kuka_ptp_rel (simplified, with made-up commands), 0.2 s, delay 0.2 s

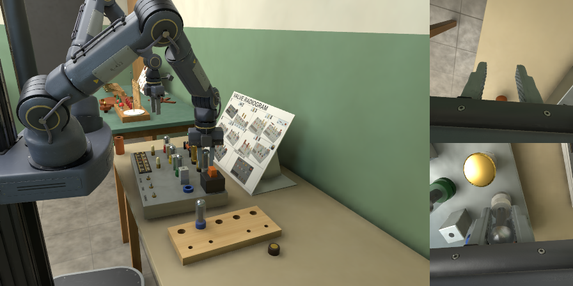R joints -4 54 14 96 -46 45 -32, 477 -78 104, 0 1 -100, 99 -12 0, 26. L joints 35 20 0 114 -27 38 8, 342 421 162, 0 0 -100, 39 -92 0, 39. Torso joints 584. Base. Camera 292 -1012 538, 21 91 -35, 97 -22 1

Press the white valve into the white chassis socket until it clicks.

R: PTP_REL {A1 0.14, A2 0.74, A3 -0.23, A4 -0.41, A5 -0.06, A6 -0.31, A7 0.06}
R: GRIP(16.8)
